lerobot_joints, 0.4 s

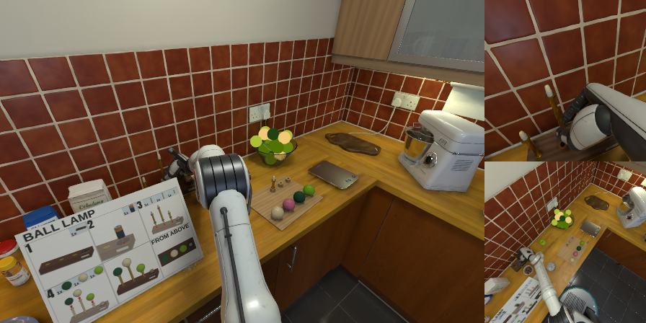R joints 26 44 77 70 30 -42, 874 -207 1013, 46 56 -69, 78 -63 0, 0, tips 22 51 176, 25 78 178, 9 64 89, -14 61 80, -31 59 72. Torso joints 543. Base. Head -42 32. Camera 9 95 1631, 63 -57 -53, -67 -74 0
{"j1.pos": 25.6, "j2.pos": 44.2, "j3.pos": 77.1, "j4.pos": 70.3, "j5.pos": 29.9, "j6.pos": -41.7, "grip.pos": 0, "thumb_x.pos": 22.4, "thumb_y.pos": 51.1, "thumb_z.pos": 176.0, "index_x.pos": 24.6, "index_y.pos": 78.0, "index_z.pos": 178.1, "middle_x.pos": 9.1, "middle_y.pos": 64.2, "middle_z.pos": 88.7, "ring_x.pos": -14.1, "ring_y.pos": 61.2, "ring_z.pos": 79.5, "little_x.pos": -31.1, "little_y.pos": 59.5, "little_z.pos": 72.4, "t1.pos": 542.6, "forward.pos": 0.0, "left.pos": 0.0, "turn_left.pos": 0.0, "pan.pos": -41.9, "tilt.pos": 32.1}

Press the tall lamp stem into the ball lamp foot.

{"j1.pos": 24.5, "j2.pos": 43.8, "j3.pos": 80.0, "j4.pos": 76.2, "j5.pos": 28.2, "j6.pos": -47.0, "grip.pos": 0, "thumb_x.pos": 25.7, "thumb_y.pos": 69.2, "thumb_z.pos": 169.9, "index_x.pos": 26.7, "index_y.pos": 60.2, "index_z.pos": 170.9, "middle_x.pos": 9.1, "middle_y.pos": 63.4, "middle_z.pos": 88.9, "ring_x.pos": -14.5, "ring_y.pos": 60.9, "ring_z.pos": 79.6, "little_x.pos": -30.4, "little_y.pos": 58.7, "little_z.pos": 72.8, "t1.pos": 542.6, "forward.pos": 0.0, "left.pos": 0.0, "turn_left.pos": 0.0, "pan.pos": -41.9, "tilt.pos": 32.1}
